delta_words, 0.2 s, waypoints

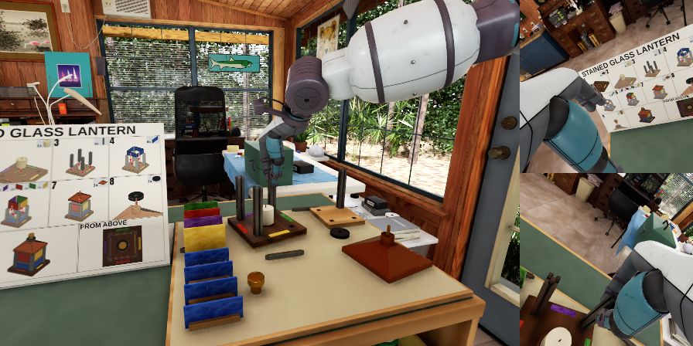R 32 187 656, -1 100 6, -31 -6 95, 0, tips 21 44 152, 24 73 155, 9 55 80. L -364 -36 259, 0 100 0, 57 0 -82, 119, tips 22 14 152, 30 -130 154, 6 -130 154. Base. Camera 311, 0 26 97, 100 0 0

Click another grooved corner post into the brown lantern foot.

R down 6 tipaway 0t506539481i507460479m500500499 L right 0 B500500500
